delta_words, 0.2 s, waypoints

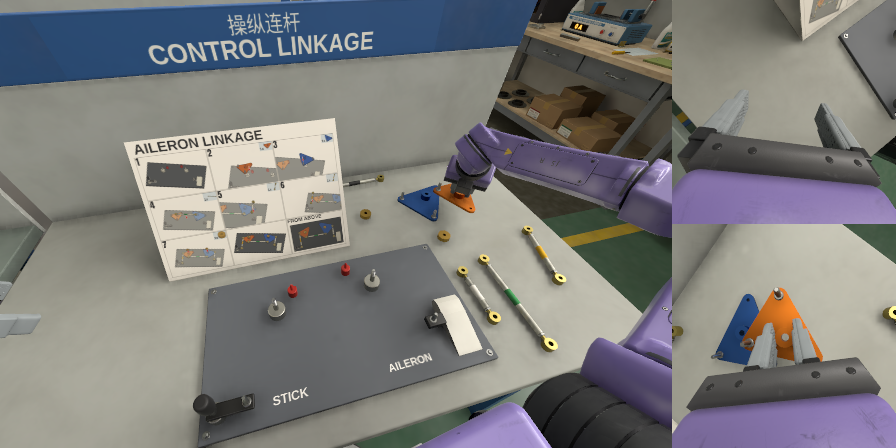R 329 463 577, 24 85 46, 89 0 -46, 25. L -497 394 207, 28 85 45, 85 0 -53, 94. Base. Head -20 46. Camera 543, 0 72 70, 100 0 0

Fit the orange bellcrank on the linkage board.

R left 41 up 4 near 26 ccw 12 close 10 L right 0 B500500500
